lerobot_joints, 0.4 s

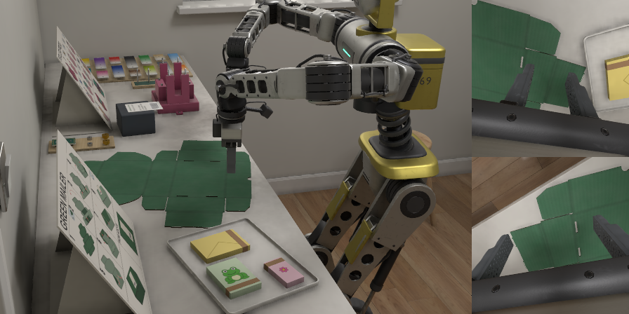R joints 99 49 -107 118 92 -74 74, 383 -162 122, 1 9 -100, 10 99 9, 110. L joints 107 45 -115 106 101 -71 51, 430 182 136, -1 -7 -100, 9 99 -7, 44. Torso joints 407. Base. Camera 553 1552 792, -9 -90 -42, -100 9 1
{"right_j1.pos": 98.7, "right_j2.pos": 49.1, "right_j3.pos": -106.5, "right_j4.pos": 118.2, "right_j5.pos": 91.7, "right_j6.pos": -73.8, "right_j7.pos": 73.7, "right_grip.pos": 100, "left_j1.pos": 107.3, "left_j2.pos": 45.3, "left_j3.pos": -115.2, "left_j4.pos": 106.5, "left_j5.pos": 101.1, "left_j6.pos": -71.4, "left_j7.pos": 51.4, "left_grip.pos": 40, "t1.pos": 406.5, "forward.pos": 0.0, "left.pos": 0.0, "turn_left.pos": 0.0}

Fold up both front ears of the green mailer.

{"right_j1.pos": 98.8, "right_j2.pos": 49.1, "right_j3.pos": -106.5, "right_j4.pos": 118.2, "right_j5.pos": 91.8, "right_j6.pos": -73.9, "right_j7.pos": 73.7, "right_grip.pos": 100, "left_j1.pos": 105.0, "left_j2.pos": 45.6, "left_j3.pos": -117.8, "left_j4.pos": 108.3, "left_j5.pos": 98.2, "left_j6.pos": -67.1, "left_j7.pos": 52.3, "left_grip.pos": 40, "t1.pos": 406.1, "forward.pos": 0.0, "left.pos": 0.0, "turn_left.pos": 0.0}
